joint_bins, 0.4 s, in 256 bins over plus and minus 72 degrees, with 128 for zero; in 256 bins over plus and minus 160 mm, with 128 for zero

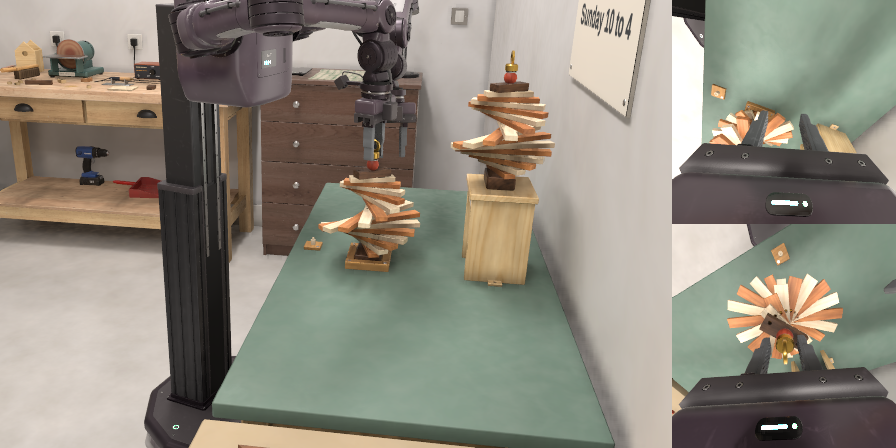R joints 104 31 -100 110 -83 10 173, 430 -93 257, 0 0 -100, 8 100 0, 37. L joints 107 39 -112 122 -65 1 116, 408 96 212, 9 -14 -99, 83 56 0, 44. Torso joints 827. Base. Camera 924 -1475 627, -36 87 -34, 92 39 2

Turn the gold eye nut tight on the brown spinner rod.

147 123 106 132 147 138 77 86 128 128 128 128 128 128 128 103 128 128 128 128
